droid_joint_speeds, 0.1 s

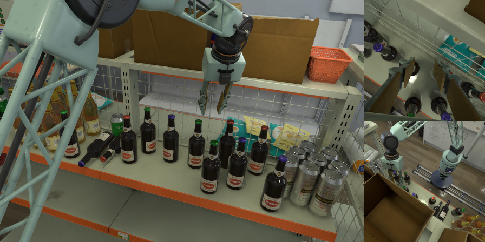R joints 50 29 80 18 58 -52, 679 -628 1246, 36 -3 -93, -10 -100 -1, 52. Torso joints 91. Base. Camera -146 -315 1668, 85 -20 -49, -21 -98 4

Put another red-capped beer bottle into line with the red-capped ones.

[0.16, 0.14, -0.23, 0.07, 0.14, -0.29, 0.71, 0.000, 0.000, 0.000, 0.00]
